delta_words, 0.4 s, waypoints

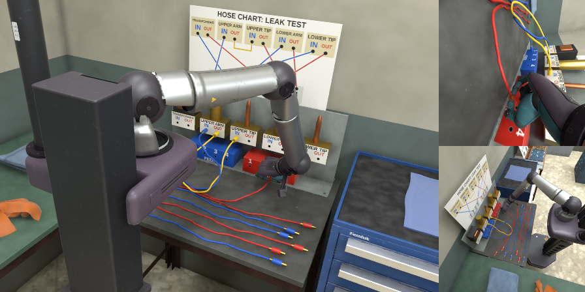R 230 772 1201, 27 77 58, -91 1 42, 4, tips 18 33 106, 19 59 108, 7 46 62, -10 44 56, -22 43 51. Base. Camera 802, 2 47 88, 100 -5 0

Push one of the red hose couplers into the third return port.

R right 4 up 2 away 8 tipaway 3 cw 1 tipright 1 close 4t500508496i501491494m500500500r500500500l500500500 B500500500
